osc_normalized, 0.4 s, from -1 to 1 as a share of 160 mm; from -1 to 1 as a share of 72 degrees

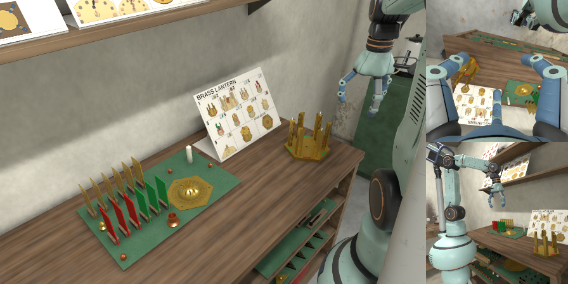R 205 -277 1186, 0 -1 -100, 31 95 -1, 98, tips 0 -61 147, 47 27 147, -47 27 147. Base. Camera -53 526 1587, 61 -55 -57, -69 -72 -5

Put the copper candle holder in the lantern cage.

[0.189, 0.453, -0.325, 0.003, -0.004, -0.176, 0.07, 0.000, 0.069, 0.000, -0.076, -0.045, 0.000, 0.076, -0.045, 0.000, 0.000, 0.000, 0.000]
